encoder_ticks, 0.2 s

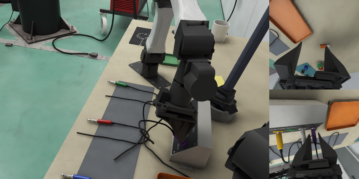R joints 60 17 94 57 103 95, 255 53 85, 29 7 -95, 55 80 23, 26. L joints 1 24 73 82 91 0, 398 298 129, 1 1 -100, 1 100 1, 75. Camera 671 328 582, -52 -60 -61, -80 60 9
2735,2241,3112,2702,3216,3127,26,2056,2326,2877,2983,3081,2052,75

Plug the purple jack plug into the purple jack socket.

2735,2241,3110,2704,3217,3127,26,2056,2326,2877,2983,3081,2052,75
